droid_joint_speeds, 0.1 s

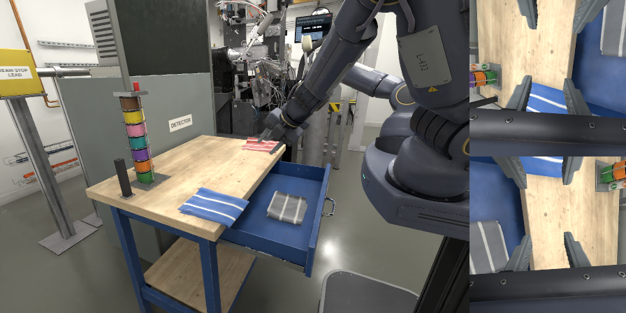R joints 15 61 63 119 -115 65 11, 477 23 1008, 59 25 -77, 79 0 61, 45. L joints 30 34 48 128 -113 31 9, 478 108 1011, 60 -24 -76, -78 0 -62, 45. Torso joints 585. Base. Camera 264 766 1247, 42 -83 -37, -90 -44 -3

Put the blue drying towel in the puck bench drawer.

[0.02, 0.00, 0.00, 0.00, 0.00, -0.01, -0.01, 0.59, -0.02, 0.01, 0.00, -0.01, 0.01, 0.02, 0.00, 0.59, 0.000, -0.070, 0.232, 0.00]
